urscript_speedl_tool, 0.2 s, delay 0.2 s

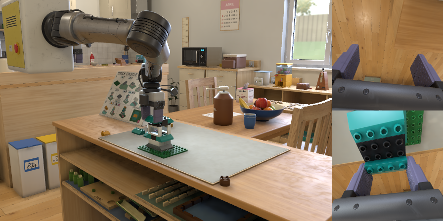R -57 270 1194, -1 100 0, 66 0 -75, 62. L -548 80 1933, 0 100 0, 62 0 -78, 94. Base. Camera 413, 0 20 98, 100 1 0

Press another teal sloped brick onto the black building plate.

speedl(in_tool([-0.004, 0.002, 0.005, 0.00, 0.00, 0.00]), a=5) # right
rq_move(118) # right
speedl(in_tool([0.000, 0.000, 0.000, 0.00, 0.00, 0.00]), a=5) # left
rq_move(0) # left
set_base([0.000, 0.000, 0.00])
